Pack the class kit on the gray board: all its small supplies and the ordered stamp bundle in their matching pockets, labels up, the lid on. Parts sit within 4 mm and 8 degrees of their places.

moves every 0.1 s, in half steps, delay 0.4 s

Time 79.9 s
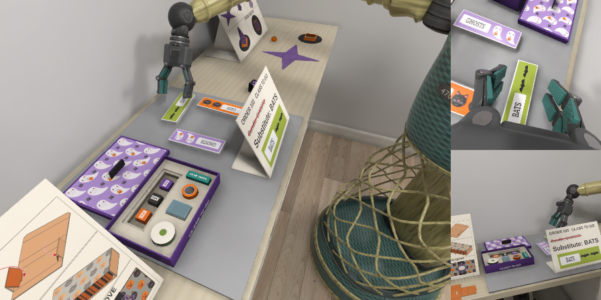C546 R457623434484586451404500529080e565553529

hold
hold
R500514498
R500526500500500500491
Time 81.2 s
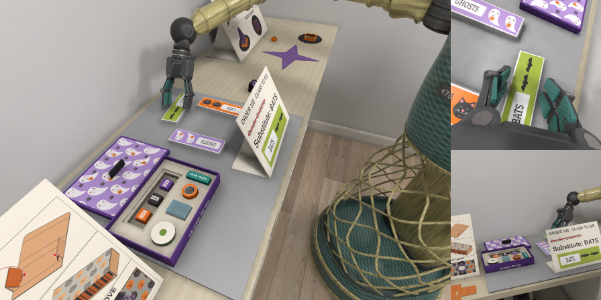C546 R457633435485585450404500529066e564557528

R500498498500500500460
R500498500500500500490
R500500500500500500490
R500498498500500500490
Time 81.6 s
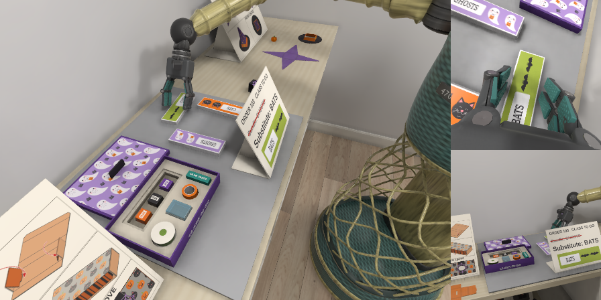C546 R457634435485586451404500529065e564556528

hold
hold
hold
hold
hold
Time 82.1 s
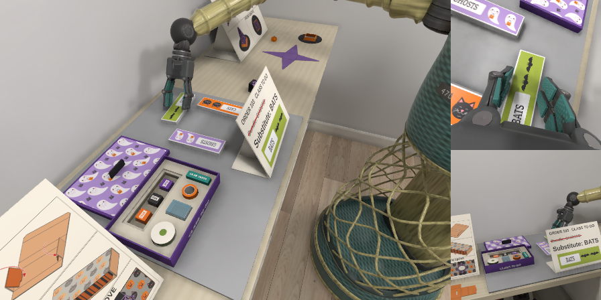C546 R457634435485586451404500529057e564556528

R502496500
R502490498
R501480494
R500468488
R501454476
R501446462
R500444441500502500500
R500448423
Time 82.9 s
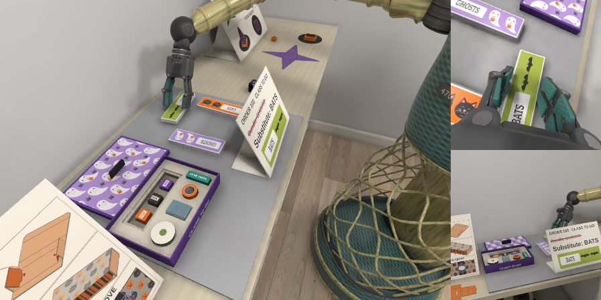C546 R457632435485586451404500529057e564556528

R500454409500502500500
R501464403500502500500e464482457
R502472399500504500500e462486452
R500476397e459486446
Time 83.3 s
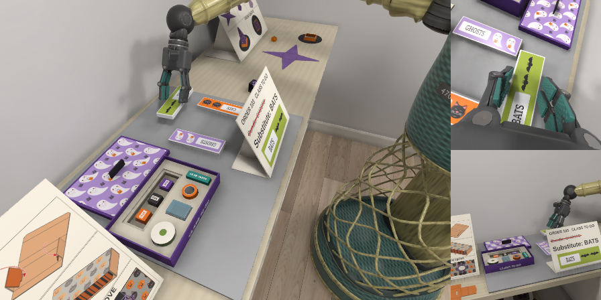C546 R457621426485586451405500530057e562551526

R500482397500502500500
R500486395500504502500
R500492395
R500492395500502500500
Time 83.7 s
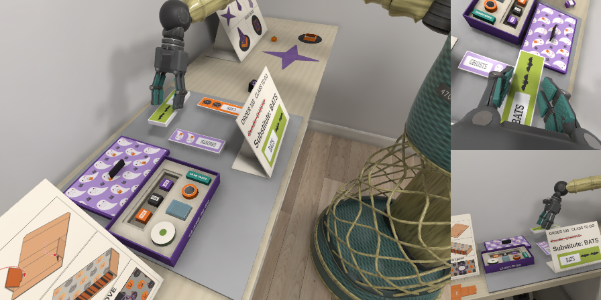C546 R457613406484586451405500532057e553546516

R500498395500504500500
R500502395
R500506397498504502500
R499512401
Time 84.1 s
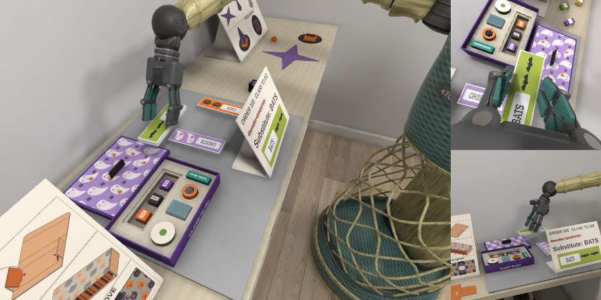C546 R456610383482586452406500534057e544543502

R501522405500504500500
R500528413
R501532432
R501532450
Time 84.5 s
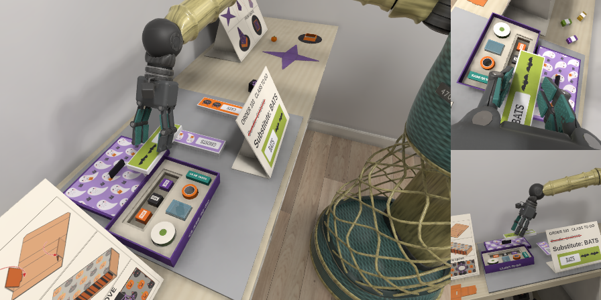C546 R455610359481586452407500536057e535541485

R500528470
R500524484500502500500
R501516494
R500508500
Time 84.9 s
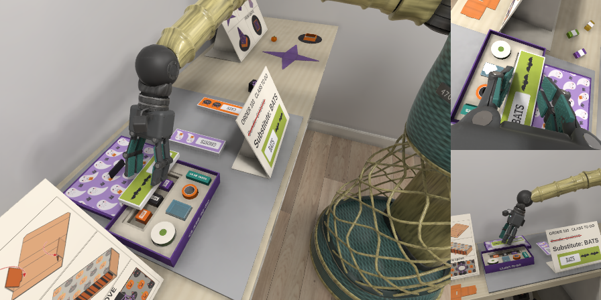C546 R455616341481586453407500538057e529542469

R500502502e501510506
hold
hold
R502500498
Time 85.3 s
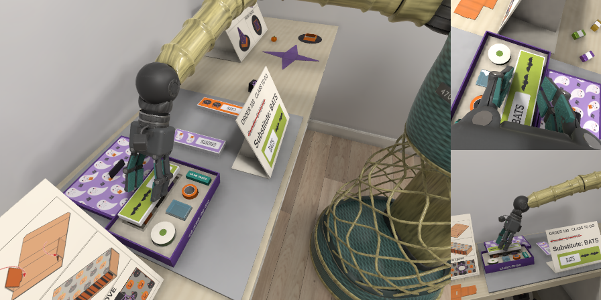C546 R455621336480586453408500539057e527544464

hold
hold
hold
R500504500
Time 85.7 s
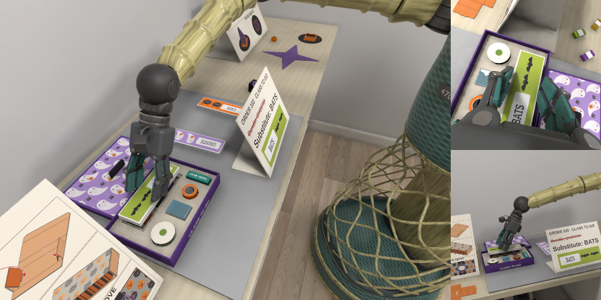C546 R455622336480586452408500539057e527546465

R502510500
R504514499500502500500
R502514498
R502514500
R502514500
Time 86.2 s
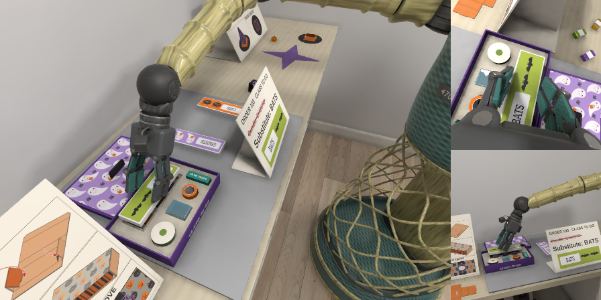C546 R455622336480586452408500539057e527546464

R500512500
R500508500
hold
hold
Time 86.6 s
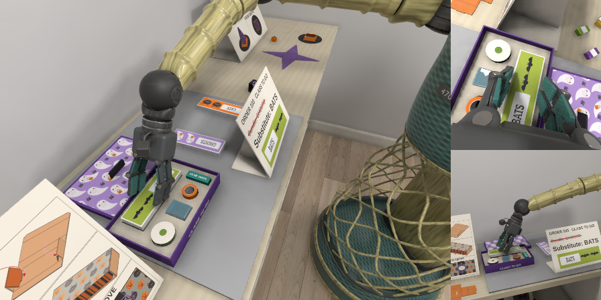C546 R456626336480586453408500539057e527547464

hold
hold
R500498498500500500510
R500498498500500500504
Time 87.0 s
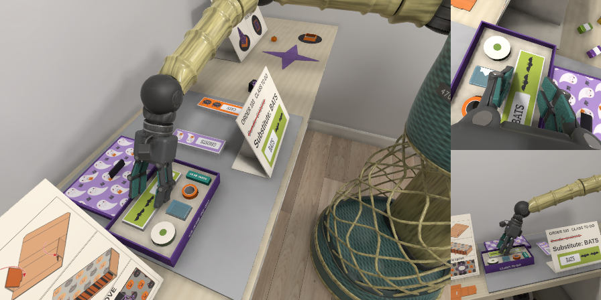C546 R456628336480586453408500539057e527548464

hold
hold
R502498502
R502490500
R500478500
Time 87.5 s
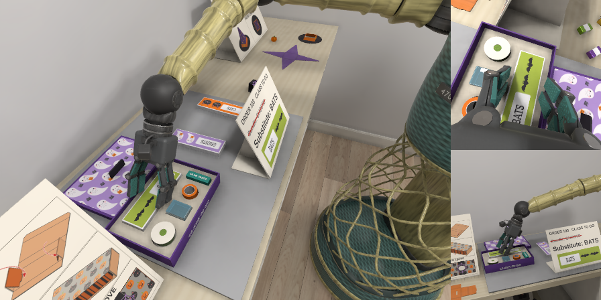C546 R456628336480586453408500539066e527548464

R491466507
R480458515
R457460533
R439468548498498502500
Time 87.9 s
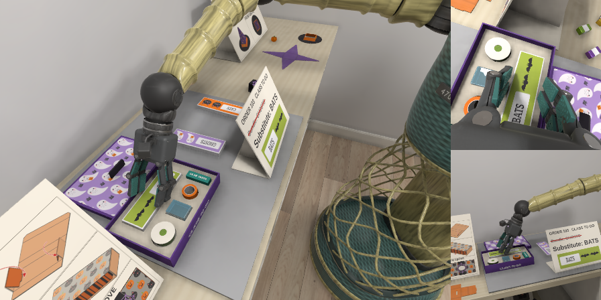C546 R456626336480586453408500539061e527548464

R426480557
R423490560498498500483
R426500557
R432508551498500502500
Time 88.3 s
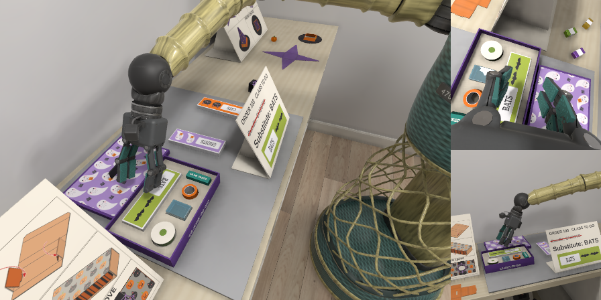C546 R449618341480586452408500539061e528545466

R446516541
R459520531
R480518515500500502500
R493516505
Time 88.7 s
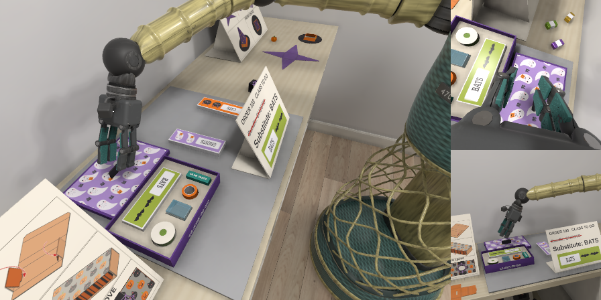C546 R432616354481585451407501538044e528550468

R498508500
R500502498
hold
R502500500
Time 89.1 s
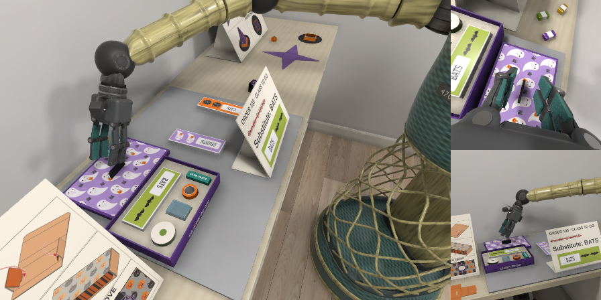C546 R425620360480584450407500537044e528555467

hold
R500500500
hold
hold
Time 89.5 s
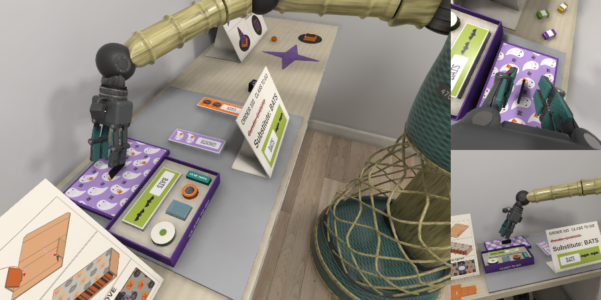C546 R425621360480584450407500537044e528555467

R502514498
R503528496500500500473
R502534498
R502530498500500500474
R502522498
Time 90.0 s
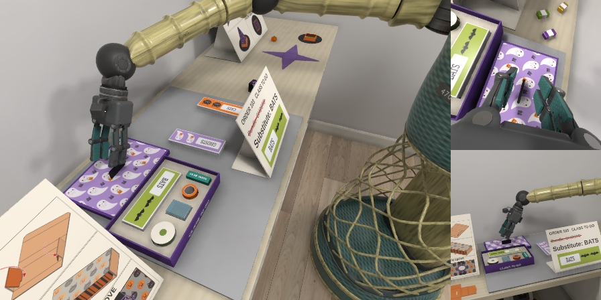C546 R425621360480584450407500538044e528555467

R500514498
hold
hold
R500498500500500500488
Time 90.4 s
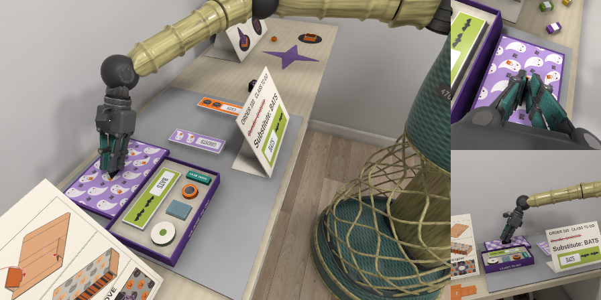C546 R426628360480584450407500537012e528559466

R500500500
hold
hold
hold
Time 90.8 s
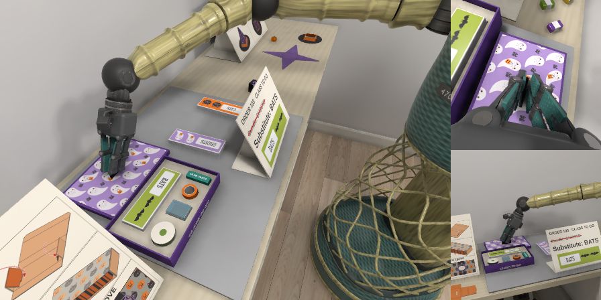C546 R426630360480584450407500538012e528560466

hold
R502498498
R502492498
R500478500
R500464500
R500450500
R502440498
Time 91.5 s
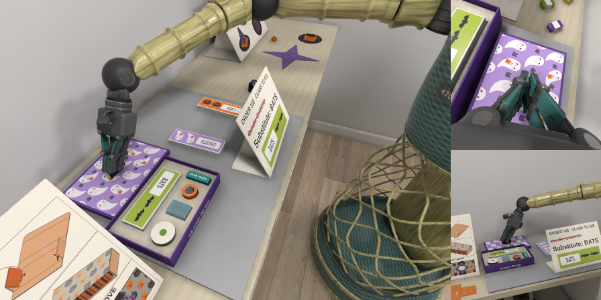C546 R426630360480584450407500538003e528560466

R508438497
R517444494
R532458488
R549468482
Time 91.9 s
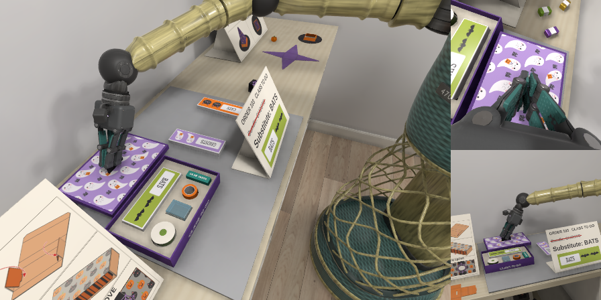C546 R426623360480584450407500538003e528556467

R568482473500502500500
R581492469
R585506467
R581516469
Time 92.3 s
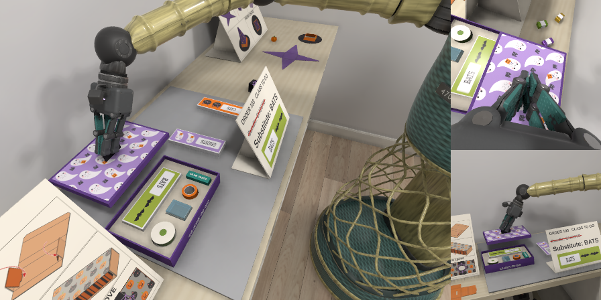C546 R429611359479584450407500538003e529549470

R568524475
R555526479
R536524487
R519520493
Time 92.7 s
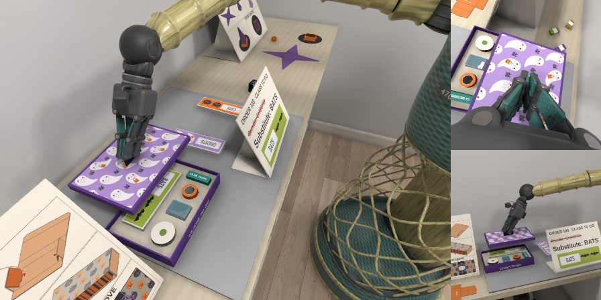C546 R446609352478584450408499539003e531543476

R509512495
R503508496
hold
R500502500
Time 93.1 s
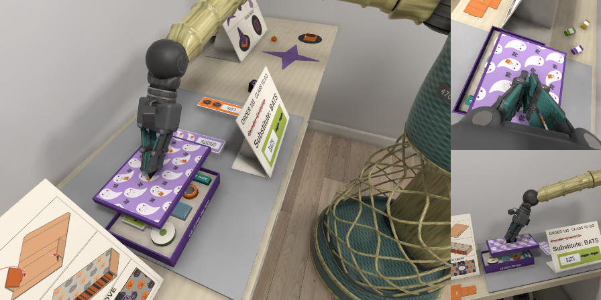C546 R458614348479584450408500539003e532542477

hold
hold
hold
R506500489500502500500
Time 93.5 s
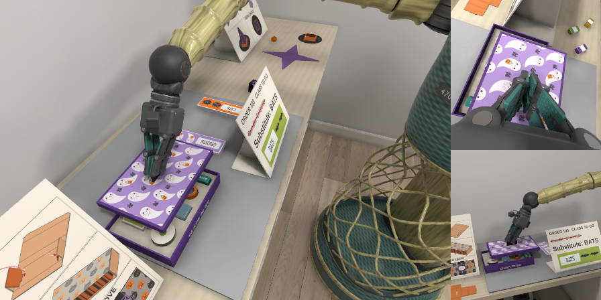C546 R459617347479584450408500539003e532543477

R511500477
R517500464
R520500454
R520502454
R517502462
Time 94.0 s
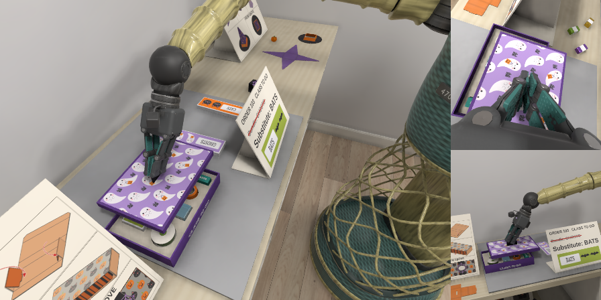C546 R459617347479584450408500539003e531543477

R511502475
R506502487
hold
R500502498
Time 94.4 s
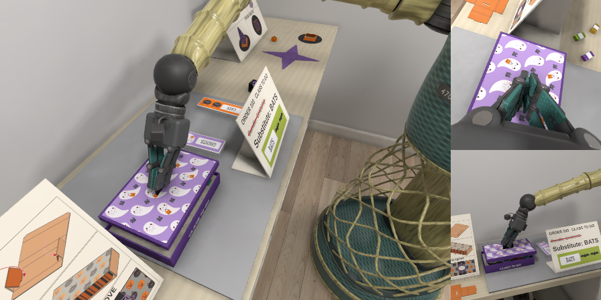C546 R463618337479584451408500539003e529541470

R500506500
R500510500
R500514500
R500516500
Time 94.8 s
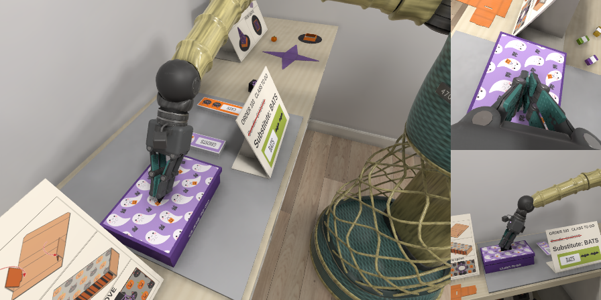C546 R465618333479584450408500539003e529541468

R500518500
R500518502
R500518502
R498514502
